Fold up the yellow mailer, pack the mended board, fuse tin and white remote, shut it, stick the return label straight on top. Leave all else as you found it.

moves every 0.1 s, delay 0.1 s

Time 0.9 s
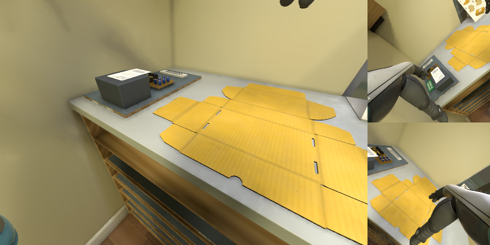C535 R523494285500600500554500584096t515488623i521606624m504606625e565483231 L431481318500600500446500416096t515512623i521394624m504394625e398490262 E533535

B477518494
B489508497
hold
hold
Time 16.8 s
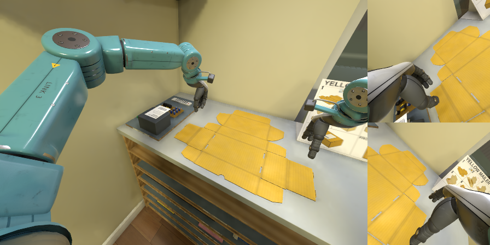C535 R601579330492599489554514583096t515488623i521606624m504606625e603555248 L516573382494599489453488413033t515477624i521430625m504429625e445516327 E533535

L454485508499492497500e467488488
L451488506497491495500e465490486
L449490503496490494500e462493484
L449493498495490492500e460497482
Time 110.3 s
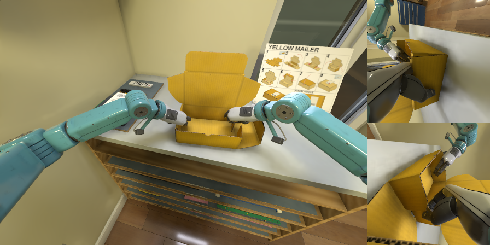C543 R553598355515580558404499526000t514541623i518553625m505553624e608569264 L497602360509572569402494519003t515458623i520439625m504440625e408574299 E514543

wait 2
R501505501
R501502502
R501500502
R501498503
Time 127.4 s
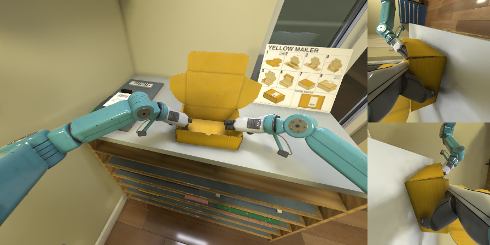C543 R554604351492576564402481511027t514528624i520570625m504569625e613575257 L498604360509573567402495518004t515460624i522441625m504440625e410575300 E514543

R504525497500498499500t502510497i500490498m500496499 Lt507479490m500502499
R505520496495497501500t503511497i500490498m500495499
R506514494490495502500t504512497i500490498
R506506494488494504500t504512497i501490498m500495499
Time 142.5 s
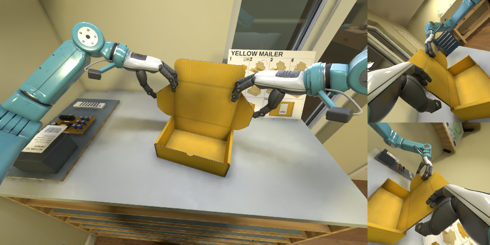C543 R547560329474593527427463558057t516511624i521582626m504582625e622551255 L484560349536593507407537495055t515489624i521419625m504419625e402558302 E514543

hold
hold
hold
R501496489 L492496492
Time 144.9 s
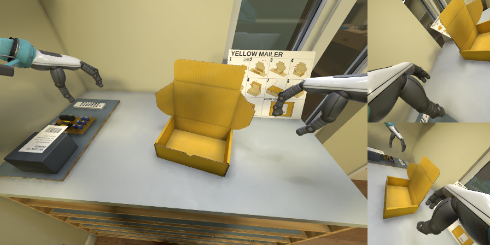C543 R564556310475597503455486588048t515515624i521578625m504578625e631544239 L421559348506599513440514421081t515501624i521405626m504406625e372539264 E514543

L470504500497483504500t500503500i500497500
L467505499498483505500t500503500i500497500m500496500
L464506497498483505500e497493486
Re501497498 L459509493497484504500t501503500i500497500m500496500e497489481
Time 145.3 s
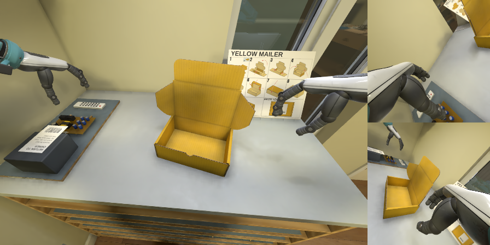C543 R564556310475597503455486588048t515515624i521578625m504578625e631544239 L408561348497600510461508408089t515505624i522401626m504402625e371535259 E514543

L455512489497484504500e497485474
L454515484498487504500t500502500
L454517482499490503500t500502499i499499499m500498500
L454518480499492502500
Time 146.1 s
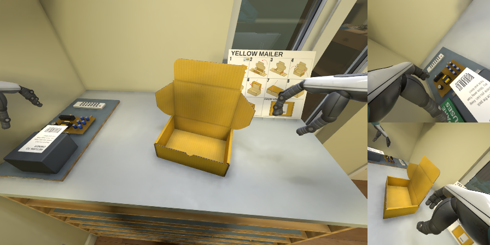C543 R564556310475597503455486588048t515515624i521578625m504578625e631543238 L370573334487599502494501400096t515510623i521400626m504396625e370523238 E514543

L481529488499497501500
L490529492
L496525495
L499515497
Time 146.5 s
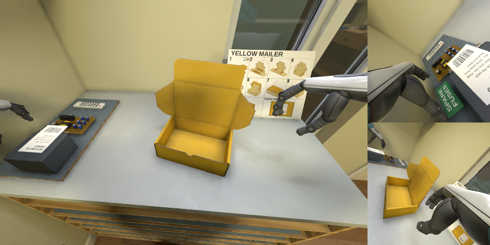C543 R564556310475597503455486588048t515515624i521578625m504578625e631543238 L360585329486599500498500400096t515510623i521400626m504396625e371523234 E514543

hold
hold
hold
L500500500
L500502500
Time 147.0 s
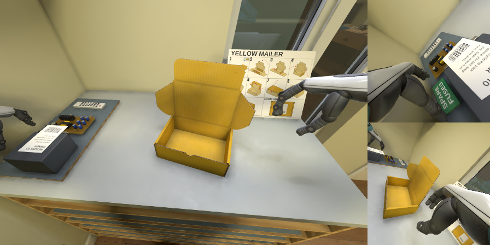C543 R564556310475597503455486588048t515515624i521578625m504578625e631543238 L360589328486599500498500400096t515510623i521400626m504396625e371524234 E514543

L500510501500501500500
L500518501500502500500
L500523501500502500500
L500523501500502500500
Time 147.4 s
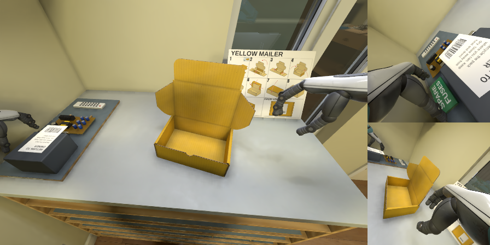C543 R564556310475597503455486588048t515515624i521578625m504578625e631543238 L360594328486599500497500400096t515510623i521400626m504396625e370524235 E514543

L500522500
L500519500
L501512500
hold
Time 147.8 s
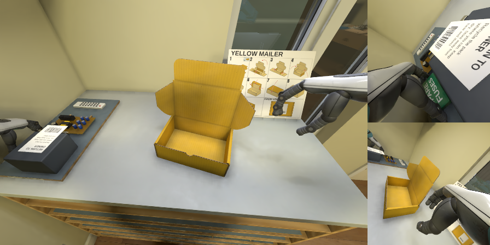C543 R564556310475597503455486588048t515515624i521578625m504578625e631543238 L360603328486599500495500400096t515510623i521400626m504396625e370526238 E514543

Lt502501500
Lt500496501i500496499m501503500
Lt500492501m501509500
Lm500512500
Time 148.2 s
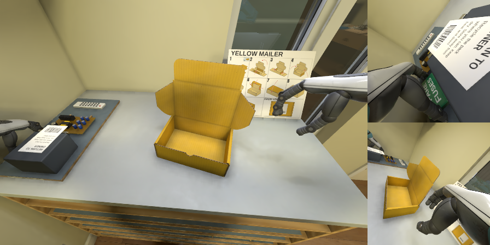C543 R564556310475597503455486588048t515515624i521578625m504578625e631543238 L360603328486599500495500400096t516508624i521398626m504397625e370527239 E514543

Lm500506500
Lt499496501i500502501m500501501
Lt499486502i500509502m500503500
Lt500477502i499515503m500507500
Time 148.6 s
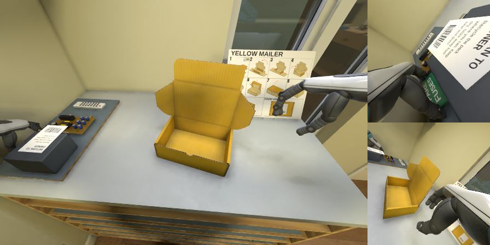C543 R564556310475597503455486588048t515515624i521578625m504578625e631543238 L360603328486599500495500400090t516504624i521397625m504402625e370527239 E514543

Lt500475501i499514503m500510500
L500499500i499513503m500511500
L500492500
L500484500
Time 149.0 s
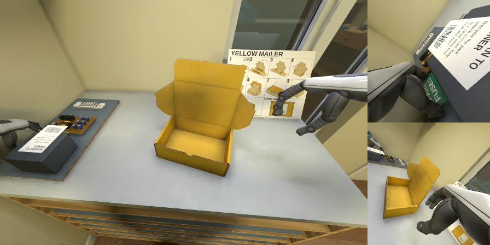C543 R564556310475597503455486588048t515515624i521578625m504578625e631543238 L360603328486599500495500400086t515502625i521400626m504402625e370527238 E514543

L500478500
L500476500
L500477500
L500481500
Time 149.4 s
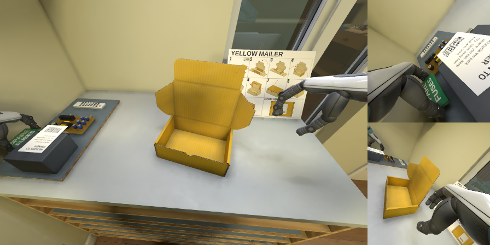C543 R564556310475597503455486588048t515515624i521578625m504578625e631543238 L360593328486599500495500400085t515502625i521400626m504402625e370525236 E514543

L500489500e500502496
hold
hold
L500500500
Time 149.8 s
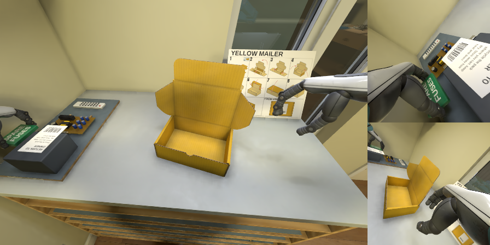C543 R564556310475597503455486588048t515515624i521578625m504578625e631543238 L360589328486599500495500400085t515502625i521400626m504402625e370525234 E514543

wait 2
L500487500
L503475500
L519472500500502500500
L537477501500505500500
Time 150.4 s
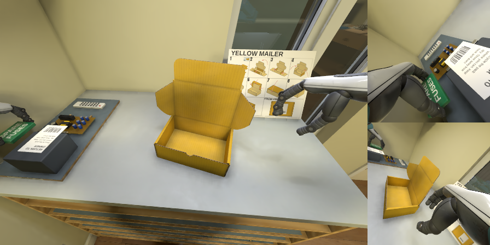C543 R564556310475597503455486588048t515515624i521578625m504578625e631543238 L360584328486599500495500400085t515502625i521400626m504402625e371524234 E514543

L548487502500507500500
L553495502500507500500
L555499501500507500500
L555500501500507499500
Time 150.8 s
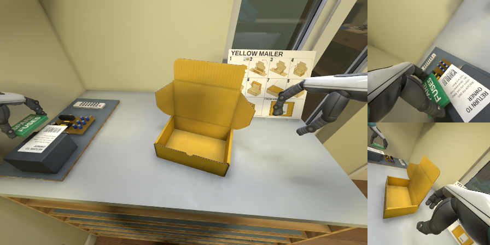C543 R564556310475597503455486588048t515515624i521578625m504578625e631543238 L379578329486599502487500401085t515502625i521400626m504402625e371521234 E514543

L555500502500508499500e497508517
L555501502500508499500e496512521
L555500501500508499500e497514525
L555500501500507500500
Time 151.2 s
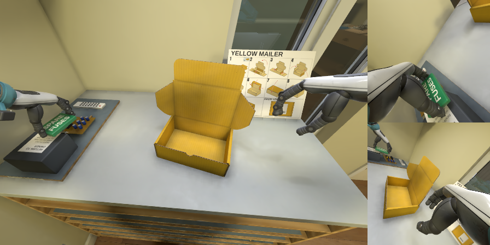C543 R564556310475597503455486588048t515515624i521578625m504578625e631543238 L403578330486599503476500403085t515502625i521400626m504402625e370524241 E514543

L555500502500507500500
L555500502500508499500
L555500501500508499500
L555500501500507500500
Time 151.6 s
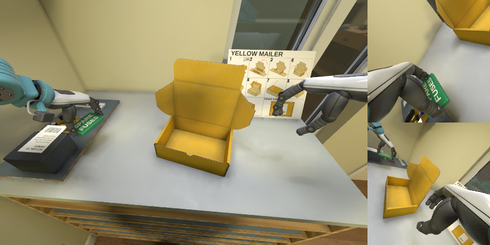C543 R564556310475597503455486588048t515515624i521578625m504578625e631543238 L426578331487599505465500406085t515502625i521400626m504402625e370533256 E514543

L555500502500507500500
L555500502500508500500e533538556
L555500500500508500500e539530552
L556499499500508500500e545523549
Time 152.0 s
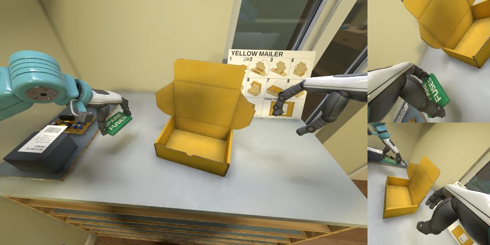C543 R564556310475597503455486588048t515515624i521578625m504578625e631543238 L450578332488599506455500411085t515502625i521400626m504402625e380551280 E514543

L556500498500508500500e546518543
L555500496500507500500
L554500494501507500500
L554500492501507499500
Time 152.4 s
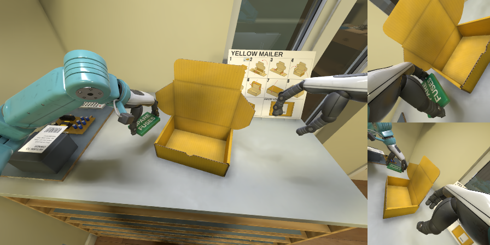C543 R564556310475597503455486588048t515515624i521578625m504578625e631543238 L473578331488599507446500416085t515502625i521400626m504402625e399560299 E514543

L554500491500508499500
L554500490500508500500
L554500490500507500500
L554500491500507500500
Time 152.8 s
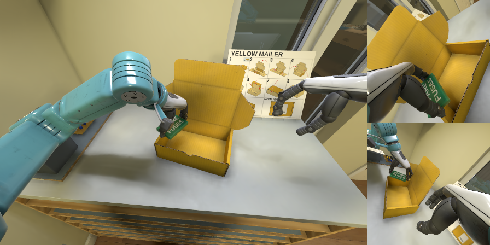C543 R564556310475597503455486588048t515515624i521578625m504578625e631543238 L497578328489599509437500422085t515502625i521400626m504402625e421562310 E514543

L553500494500506499500
L549503498500504499500
L539514501e530502501
L527528503e516510497
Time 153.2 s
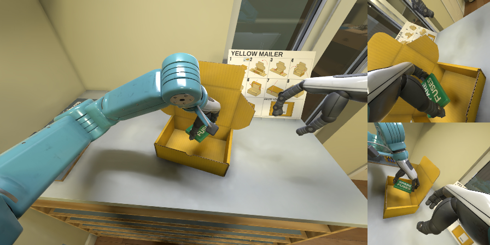C543 R564556310475597503455486588048t515515624i521578625m504578625e631543238 L519579325490599509431500428085t515502625i521400626m504402625e442562314 E514543

R500500500 L513539502e503519494
L503543501e494523493
L499540500e491521493
L499534501
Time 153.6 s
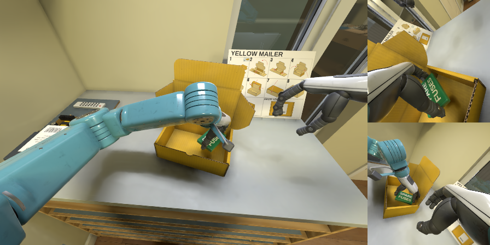C543 R564556310475597503455486588048t515515624i521578625m504578625e631543238 L527593326490599509431500428085t515502625i521400626m504402625e445568312 E514543

L499525500
L499518500
L500510500
hold
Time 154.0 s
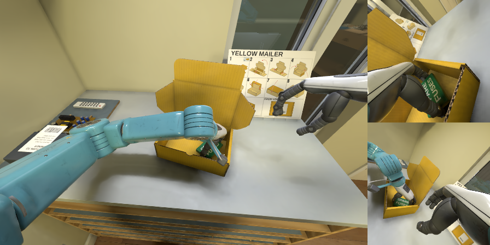C543 R564556310475597503455486588048t515515624i521578625m504578625e631543238 L526604326490599509431500428085t515502625i521400626m504402625e443574309 E514543

hold
hold
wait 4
Lt501488501i500506501m501505500
Lt499500500i500499500m500501500
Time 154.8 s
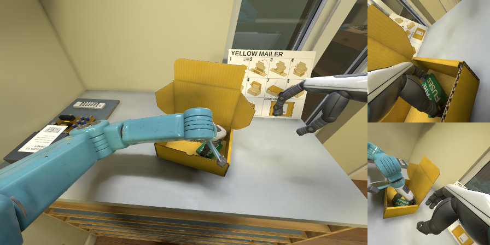C543 R564556310475597503455486588048t515515624i521578625m504578625e631543238 L526605326491599510431500428085t515502625i521400626m504402625e443574309 E514543

Lt500501500m500499500
Lt500501500i500498499m500498500
Lt500501501m500497500
Lm500497500
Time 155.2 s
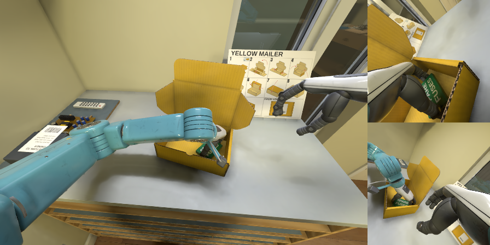C543 R564556310475597503455486588048t515515624i521578625m504578625e631543238 L526605326490599509431500428090t515505624i521400626m504401625e442574309 E514543

hold
Lm500497500
L499495500i500497499
L499485500
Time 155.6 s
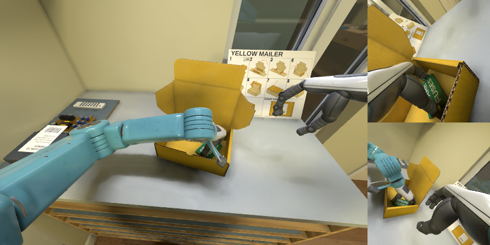C543 R564556310475597503455486588048t515515624i521578625m504578625e631543238 L526605326490599509431500428092t515507625i520401626m504400626e443574309 E514543

L500471499i500496499
L500457496i500497499
L492452496t500502500m500498500
L480455497500499500500t500503500
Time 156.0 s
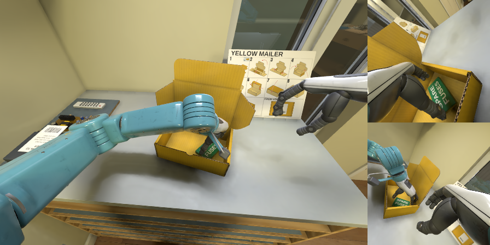C543 R564556310475597503455486588048t515515624i521578625m504578625e631543238 L526594325491599510431500428092t515505625i520398626m504398625e444569311 E514543

L466468500500498500500t500503499i501499500e476483504
L454484503500497500500t500503500e460492499
L446494505499496500500i501499500e450499494
L444498504499496500500e447501489
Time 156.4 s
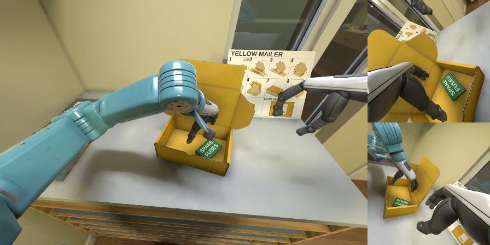C543 R564556310475597503455486588048t515515624i521578625m504578625e631543238 L513580325491599510432501426096t515508624i521397625m504396626e435563313 E514543

L444499504499496500500
L444498505499496500500
L444498506499496500500m500501500
L445499508499496499500
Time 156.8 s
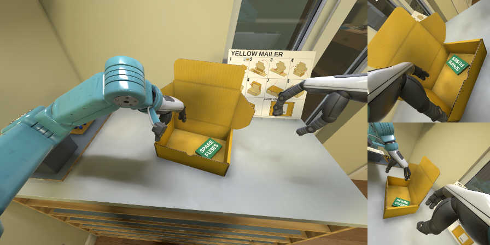C543 R564556310475597503455486588048t515515624i521578625m504578625e631543238 L489579327491599508437501422096t515510623i521397625m504396626e412563306 E514543

L447500512499495499500t500499501i500501500m500502500
L448500517499494500500
L450501523500493499500t500496501i500502500m500499500
L452502529500492499500t500492502i500502501m500501500
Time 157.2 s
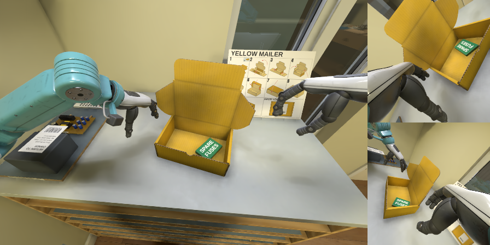C543 R564556310475597503455486588048t515515624i521578625m504578625e631543238 L466579331492599507442501418096t515510624i521398625m504397626e390559292 E514543

L454503532499492499500t500497500i500502500m500502500
L455504533499492499500t500498500i500504500m500504500
L455504534499492498500t500498500i500502500m500504500
L455503534500492498500t500497500i500498499m500504500
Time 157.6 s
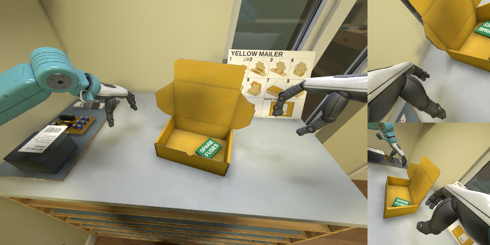C543 R564556310475597503455486588048t515515624i521578625m504578625e631543238 L446580344493600504452501412088t515504625i521403627m504399626e381554281 E514543

L456503533500491499500t500496500i500501498m500505500
L456504533500491499500m500505500
L456504534500492499500t500497500i500500499m500505500e501499502
L455504534500492499500t500497500i500489499m500505500
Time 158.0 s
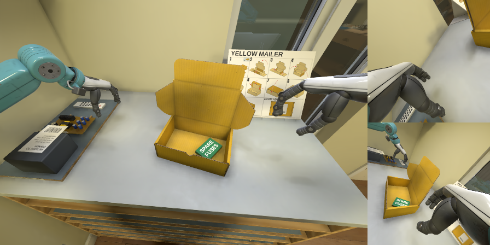C543 R564556310475597503455486588048t515515624i521578625m504578625e631543238 L427581358496600503464501407079t515500625i521407627m504405625e379552278 E514543

L456503533500492499500t500497500m500505500
L456503533499492499500t500497500i500493499m500504500
L456503534500491499500t500497500m500505500
L456503534500491499500t500497500
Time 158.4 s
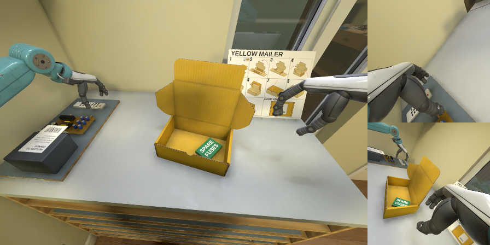C543 R564556310475597503455486588048t515515624i521578625m504578625e631543238 L407583372498600501475500403079t515497625i521397625m504410625e382553282 E514543

L458504533500492500500t500497500m500504500
L461506531500493500500t500497500m500503500
L468510526500494500500
L479517517500496500500t500497500
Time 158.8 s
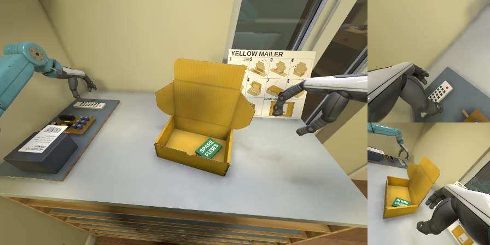C543 R564556310475597503455486588048t515515624i521578625m504578625e631543238 L389585386500600500486500401073t515494625i521396625m504415626e391554293 E514543

L490518509
L497511504500499501500t500497500
Li500504501m500502500
Lt500501500i500502501m500501500
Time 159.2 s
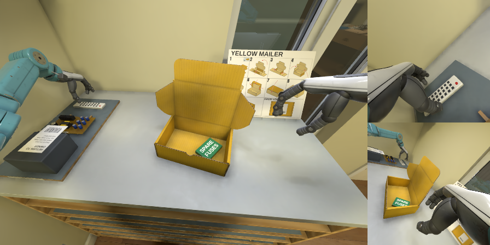C543 R564556310475597503455486588048t515515624i521578625m504578625e631543238 L383591390501600499490500401070t515491625i521396625m504416626e397552299 E514543

Lt500499500i500507501
Li500511500
hold
L500499500i500508499
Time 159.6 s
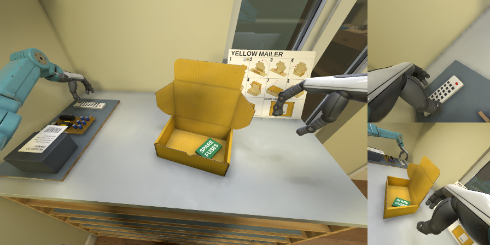C543 R564556310475597503455486588048t515515624i521578625m504578625e631543238 L383591391500600500490500400065t515490625i521404626m504417626e397553299 E514543

Li500499500
Lt500490499i500503500m500503499
Lt500500499i500503500m500499500
Lt500502500i500503500m500499500
